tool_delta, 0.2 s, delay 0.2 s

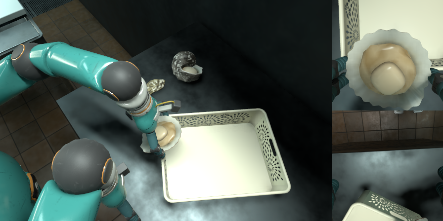R -109 519 74, 0 100 0, -62 0 79, 126, tips 0 -75 146, 12 74 147, -12 74 147. L -14 545 230, 28 96 -3, 1 -3 -100, 100, tips 0 60 146, 12 -56 147, -12 -57 146. Camera 1563, 0 88 48, 100 0 0

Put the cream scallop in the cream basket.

R500500500500500500500 L571534539498520506485t500488502i500508501m500513501
